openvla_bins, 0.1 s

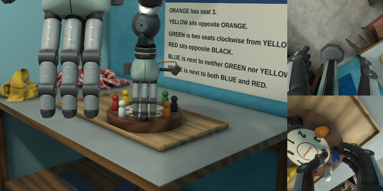R 2 40 1026, -2 97 25, -1 25 -97, 40, tips 0 -28 145, 23 27 147, 0 29 147, -23 27 147. L -78 -10 462, -1 97 25, 1 -25 97, 126, tips 0 76 145, 23 -74 147, 0 -74 147, -23 -74 147. Camera 359, 1 -97 -25

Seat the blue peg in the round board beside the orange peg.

129 113 124 128 128 128 93 128 128 128 128 128 128 128 128 128 128 128 128 128 128 128 128 128 128 255 128 128 128 128 128 128 128 128 128 128 128 128
